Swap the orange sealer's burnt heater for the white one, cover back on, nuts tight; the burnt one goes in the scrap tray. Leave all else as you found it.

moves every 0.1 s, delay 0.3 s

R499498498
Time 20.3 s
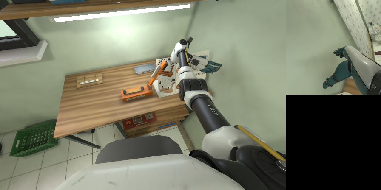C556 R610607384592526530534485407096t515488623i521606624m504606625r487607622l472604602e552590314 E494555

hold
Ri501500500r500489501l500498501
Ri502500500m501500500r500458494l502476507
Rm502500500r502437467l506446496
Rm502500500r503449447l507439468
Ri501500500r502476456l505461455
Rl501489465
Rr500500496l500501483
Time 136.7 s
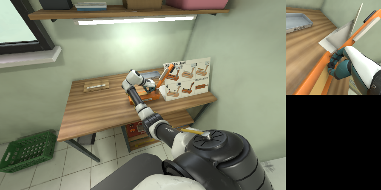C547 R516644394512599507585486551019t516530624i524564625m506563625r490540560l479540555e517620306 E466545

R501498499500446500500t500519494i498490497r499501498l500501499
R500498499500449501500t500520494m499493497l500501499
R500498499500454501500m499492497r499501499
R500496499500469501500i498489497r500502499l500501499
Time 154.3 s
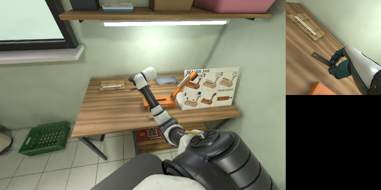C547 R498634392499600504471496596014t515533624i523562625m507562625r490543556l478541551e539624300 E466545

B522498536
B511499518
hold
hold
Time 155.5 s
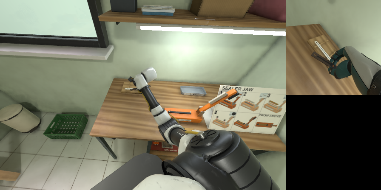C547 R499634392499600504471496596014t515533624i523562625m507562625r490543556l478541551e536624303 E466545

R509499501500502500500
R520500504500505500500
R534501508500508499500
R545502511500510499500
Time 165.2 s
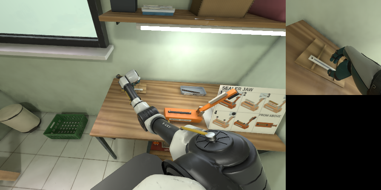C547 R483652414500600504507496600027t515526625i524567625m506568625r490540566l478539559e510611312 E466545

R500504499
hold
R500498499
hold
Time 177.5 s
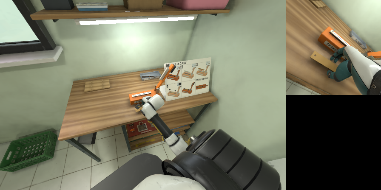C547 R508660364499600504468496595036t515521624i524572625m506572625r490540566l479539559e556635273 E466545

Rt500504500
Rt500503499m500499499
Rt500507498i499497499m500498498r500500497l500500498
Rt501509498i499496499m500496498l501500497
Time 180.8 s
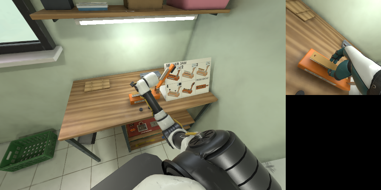C547 R501641388498600504471496596024t515527624i523566626m506566625r490543556l478542551e541627298 E466545

R499503501
R500501499
R500500498
hold
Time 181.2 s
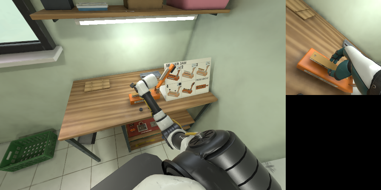C547 R500644390498600504471496596024t515527624i523566626m506566625r490543556l478542551e540628298 E466545

hold
hold
hold
R500498498
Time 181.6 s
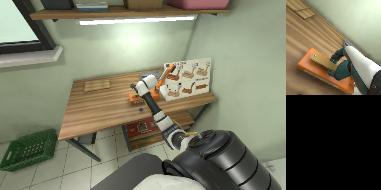C547 R500645390498600504472495596024t515527624i523566626m506566625r490543556l478542551e540628298 E466545

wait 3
R500500499
R500503499
R500505498
R499505498
R499503499
hold
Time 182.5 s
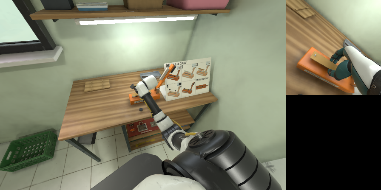C547 R500646390498600504472495596024t515527624i523566626m506566625r490543556l478542551e540628297 E466545

hold
hold
R500497499499500500500t501505499i500497499m500498499
Rt500501500i500499500m500499500
Rt500498500i500502500m500502500
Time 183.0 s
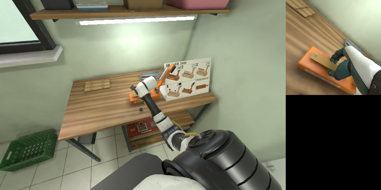C547 R500648390498600504472495596024t515527624i523566626m506566625r490543556l478542551e540628297 E466545

Rt500496500i500504500m500504500
Rt500495500i500507500m500506500r500499502l500499501
Ri500505500m500504500r500496504l501498505
Rt500499500r500499505l500499504
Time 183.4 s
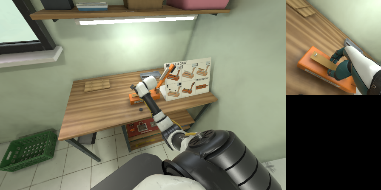C547 R500648390498600503472496596027t515525625i524567626m506567626r490543556l478542551e540628297 E466545

Rt500499500m500501500r500499503l501498504
R500493498r500501504l500499504
R500487497l501499504
R503481494r500501503l500501503
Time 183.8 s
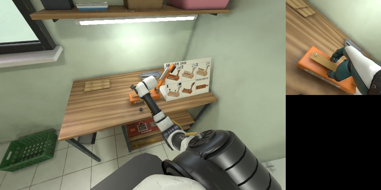C547 R500648390498600503472496596036t515521625i524573626m506572625r490541560l478540555e540628297 E466545

R508480487500499500500r500500502l500500502
R518483475502494501500l500500501
R526489463503489501500r500499501
R528496459504487501500r500499501
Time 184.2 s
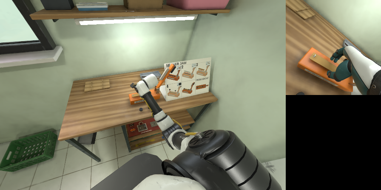C547 R501643389497600503472496596037t515521625i524573626m506573626r490542564l479539559e541628298 E466545

R526500461504487501500
R521506466503487502500
R514520474503487502500
R507531484503488502500
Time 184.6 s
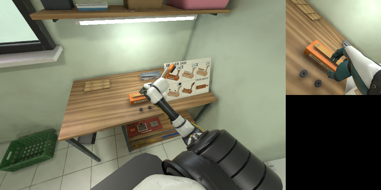C547 R511640375496600508458491591037t515521625i524573626m506573626r490541566l478539560e565625292 E466545

R502532493502491501500
R500522498501494501500
R499512500
hold
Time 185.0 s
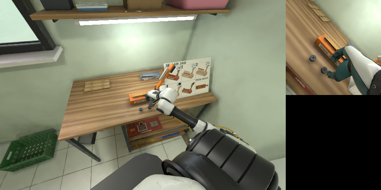C547 R516648366492599511444486582037t515521625i524573626m506573626r490540566l478539560e589613285 E466545

hold
hold
hold
hold
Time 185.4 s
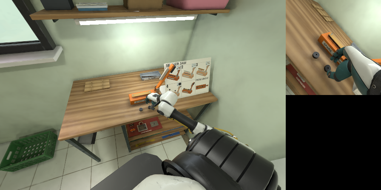C547 R516653366491599512441485579037t515521625i524573626m506573626r490540566l478539560e589614282 E466545

R499499500
R499499501
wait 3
R499507499
R499515499
R499518499
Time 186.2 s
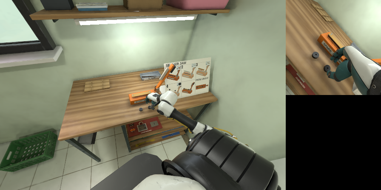C547 R516653367491599512441485579037t515521625i524573626m506573626r490540566l478539560e588614282 E466545

R499514500
R499508499
hold
hold
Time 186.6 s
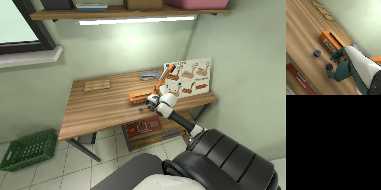C547 R516658367491599511441485579037t515521625i524573626m506573626r490540566l478539560e585618279 E466545

R499499500
Rt500506500i500493500m500494500
hold
Ri500493500m500494500
Rt500505500i500496500m500495500
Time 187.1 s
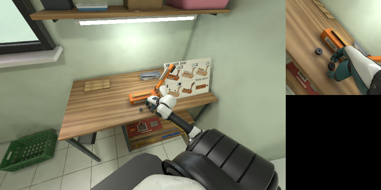C547 R516661367491599512441485579037t515521625i524573626m506572626r490540566l478539560e584620278 E466545

Rt500502499i500497499m500498499
Rt501509498i499494498m500495498r500500499l500500499
Rt501517495i499491497m499492497r500500497l501500497
Rt502521494i499489497m499491497
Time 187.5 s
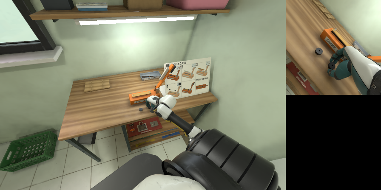C547 R516661367491599512441485579023t515527625i524565626m506565626r490540566l478539560e584620278 E466545

Rr500500497l501501497
R499498499t502520494i498489497m500491497r500500497l501501497
R499496499
R499492500t501517494i498490497m500492497r500500497l500500498
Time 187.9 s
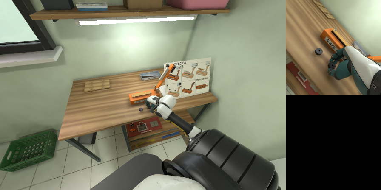C547 R516661367491599512441485579019t515529624i524563625m506563625r490540563l479539557e584620278 E466545

R499486500t501515496i499492498m500494498l500500498
R499476500t500512497i499493498m500495498r500501497l500500498
R500466500t500510497i499494498m500496498l500501498
R500458507t500508498i499495499m500497499
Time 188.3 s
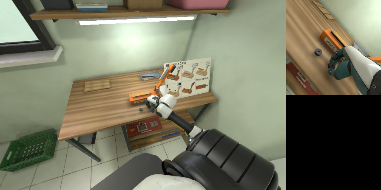C547 R516659367491599512441485579019t515529624i524562625m506563625r490540560l479540554e584619279 E466545

R499455516t501507498i499496499m500498499r499501499
R499464533t501508498m500497499l500501500
R500476546r499501499
R500488550t501510498r500501499
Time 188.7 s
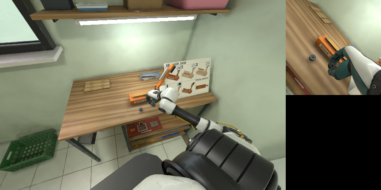C547 R517645369491599512441485579020t515528624i524563626m506564625r491541557l479541552e592609286 E466545

R499493544t501511497i499494498m500496498l500500499
R499495534m500495498r500501499
R499496524
R500497512t501513497i499493498
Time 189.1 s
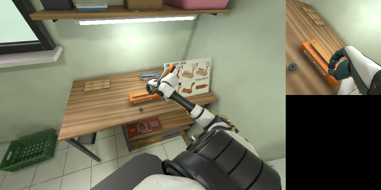C547 R517637386491599511441486579020t515528624i524563626m506564625r490542556l478542552e586608298 E466545

Rt501515496i499492498m500494498
Rt501516496
Rt501515496
Rt501513496i498493497m500495498
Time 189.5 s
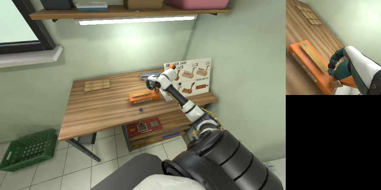C547 R517636395491599511441486579019t515529624i524562626m506564625r490543556l478541551e575612303 E466545

Rt501510497i499494498m500496499
Rt501508498i499495498m500497499
Rt501510498m500496499
Rt502513496i498493498m500494498
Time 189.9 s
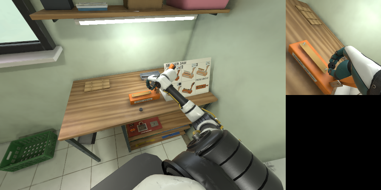C547 R517636395491599512441485579019t515529624i524563625m506564625r490543556l478541551e575612303 E466545

Rt502515496i498492498
hold
Rt501514496
R500502499
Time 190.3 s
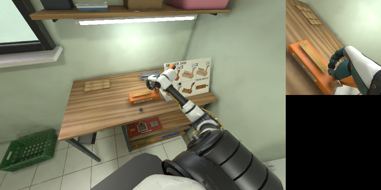C547 R517636395491599512441485579019t515529624i524563625m506564625r490543556l478541551e575612303 E466545

R500508498t501512497i499493498
R500512498
R500511498t501511497m500495498
R499508499
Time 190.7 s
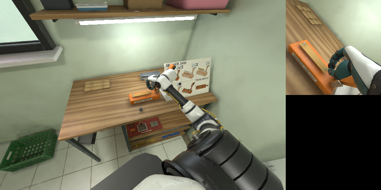C547 R517637395491599512441485579019t515529624i523563626m506564625r490543556l478541551e575612303 E466545

R499506499t501510497i499494498m500496498
R500506499
R500506499t501511497m500496499
R500504499t501516496i499492498m500494498
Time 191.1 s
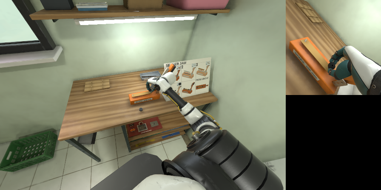C547 R517642395491599511441485579019t515529624i523563626m506564625r490543556l478541551e574614302 E466545

Rt502520494i499489497m500491497
hold
R499499499t501518494
Rt501515496i498490497m499492497
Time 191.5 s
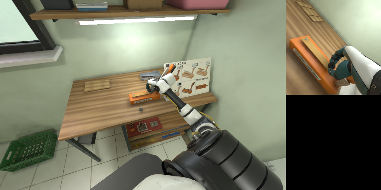C547 R517644395491599512441485579019t515530624i524563626m507564625r490543556l478541551e574615301 E466545

R499499499500509500500t501512497i498492498m499494498
R499498499500525500500t501510498i498493498
R498498499500537499500t501509498m500496499
R498498499501544499500t501507498i499494498
R498498499501547499500t501505499i499495499m500497499r500500501l501500501
R499499499500550500500t501505499i499496499m500498499r500499502l501500502
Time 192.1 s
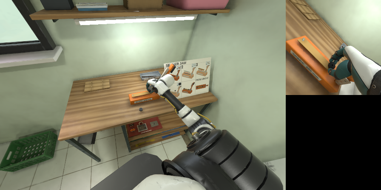C547 R517644395493599512454486587019t515529624i524563626m506564625r490543556l478541551e570618299 E466545

R499498500500552499500m500497499
R499499500500553499500r500499502l500499502
R498499499500553499500m500498499
R498499500500553499500
